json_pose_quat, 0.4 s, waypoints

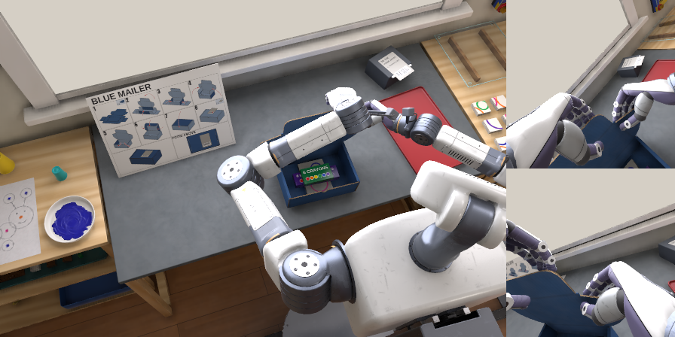R 561 -101 205, 11 87 -47, 99 -12 1, 9, tips 16 32 124, 21 56 126, 4 56 125, -13 55 122, -28 57 109. L 542 -52 288, 12 -3 -99, -96 26 -12, 41, tips 15 -19 124, 21 -75 125, 4 -75 125, -12 -75 122, -27 -77 110. Base. Camera -97 369 1349, 44 -11 -89, -24 -97 0
{"right": {"position": [0.561, -0.101, 0.205], "rotation": [0.339, -0.640, -0.571, -0.386], "gripper": 0.009, "thumb": [0.016, 0.032, 0.124], "index": [0.021, 0.056, 0.126], "middle": [0.004, 0.056, 0.125], "ring": [-0.013, 0.055, 0.122], "little": [-0.028, 0.057, 0.109]}, "left": {"position": [0.542, -0.052, 0.288], "rotation": [0.038, -0.607, 0.792, -0.049], "gripper": 0.041, "thumb": [0.015, -0.019, 0.124], "index": [0.021, -0.075, 0.125], "middle": [0.004, -0.075, 0.125], "ring": [-0.012, -0.075, 0.122], "little": [-0.027, -0.077, 0.110]}, "base": [0.000, 0.000, 0.000]}

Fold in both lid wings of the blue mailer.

{"right": {"position": [0.560, -0.102, 0.205], "gripper": 0.000, "thumb": [0.016, 0.048, 0.119], "index": [0.021, 0.045, 0.122], "middle": [0.004, 0.051, 0.123], "ring": [-0.013, 0.054, 0.121], "little": [-0.028, 0.050, 0.109]}, "left": {"position": [0.508, -0.054, 0.277], "rotation": [0.074, -0.618, 0.778, -0.092], "middle": [0.004, -0.075, 0.126], "ring": [-0.012, -0.076, 0.121]}}
